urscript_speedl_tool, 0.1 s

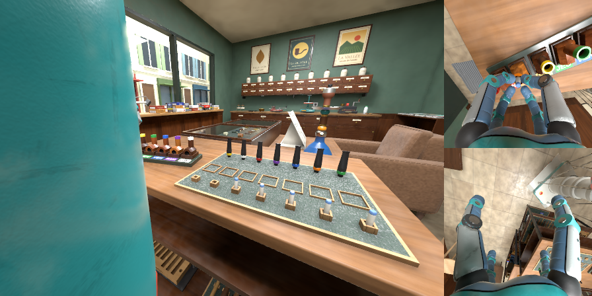R 382 -63 -209, -1 100 0, -53 0 85, 126, tips 0 -73 123, 72 0 123, 0 72 123, -72 0 123. L -379 100 607, 0 100 0, 100 0 7, 17, tips 0 15 123, 15 0 123, 0 -16 123, -16 0 123. Base. Head 58 16. Camera 1065, 0 28 96, 100 0 0

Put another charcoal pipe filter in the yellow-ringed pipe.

speedl(in_tool([0.000, 0.000, 0.000, 0.00, 0.00, 0.00]), a=5) # right
rq_move(0) # right
set_thumb([0.000, 0.000, 0.000]) # right
set_index([0.000, 0.000, 0.000]) # right
set_middle([0.000, 0.000, 0.000]) # right
set_ring([0.000, 0.000, 0.000]) # right
speedl(in_tool([-0.083, 0.101, -0.082, 0.01, 0.00, 0.10]), a=5) # left
rq_move(214) # left
set_thumb([0.000, 0.000, 0.000]) # left
set_index([0.000, 0.000, 0.000]) # left
set_middle([0.000, 0.000, 0.000]) # left
set_ring([0.000, 0.000, 0.000]) # left
set_base([0.000, 0.000, 0.00])
set_head([0.00, 0.00])
